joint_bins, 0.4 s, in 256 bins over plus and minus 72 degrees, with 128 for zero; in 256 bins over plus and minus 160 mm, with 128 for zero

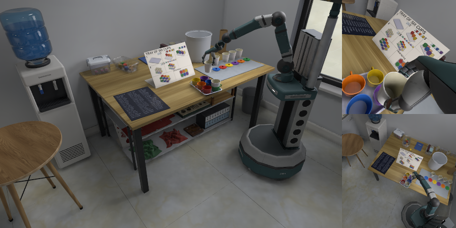R joints 20 13 107 21 16, 596 -173 934, 10 14 -98, 84 -55 0, 60, tips 15 9 124, 21 84 126, 4 83 125. Torso joints 477. Base. Camera 919 1623 1678, 0 -83 -56, -100 3 -4

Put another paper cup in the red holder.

108 128 129 127 128 119 128 128 128 128 128 128 128 128 128 128 128 128 128
